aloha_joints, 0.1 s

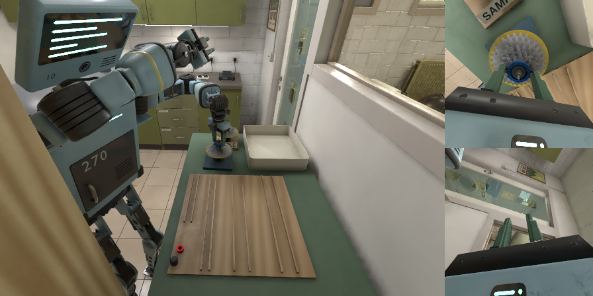R joints 130 -12 -82 73 108 -8 67, 322 356 579, 3 100 2, -54 0 84, 29. L joints 89 86 -81 122 -92 89 104, 333 423 130, 0 0 -100, 92 -38 0, 53. Torso joints 508. Base. Camera 715 -392 688, -34 76 -55, 91 41 1
[1.553, 1.494, -1.407, 2.135, -1.603, 1.556, 1.821, 0.48, 2.265, -0.212, -1.428, 1.278, 1.889, -0.143, 1.163, 0.27, 0.508, 0.000, 0.000, 0.000]

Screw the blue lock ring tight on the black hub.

[1.530, 1.490, -1.383, 2.130, -1.602, 1.561, 2.302, 0.48, 2.265, -0.212, -1.427, 1.277, 1.889, -0.143, 1.162, 0.27, 0.508, 0.000, 0.000, 0.000]
